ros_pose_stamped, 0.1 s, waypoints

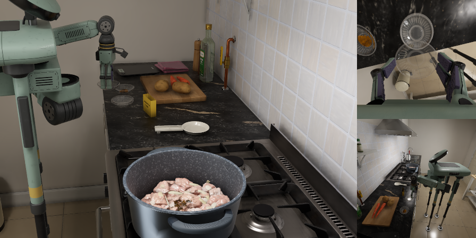R 441 257 105, 0 0 -100, -37 -93 0, 93. Base. Camera 144 -1512 693, 30 87 -39, 95 -32 2
pose: {position: {x: 0.4407, y: 0.2571, z: 0.1047}, orientation: {x: 0.982, y: -0.190, z: 0.001, w: 0.001}}
gripper: {position: 0.0932}
base: {forward: 0.0000, left: 0.0000, turn_left: 0.000}

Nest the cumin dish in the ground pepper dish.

pose: {position: {x: 0.4720, y: 0.2453, z: 0.0907}, orientation: {x: 0.982, y: -0.190, z: 0.008, w: 0.002}}
gripper: {position: 0.0886}
base: {forward: 0.0001, left: 0.0002, turn_left: 0.000}
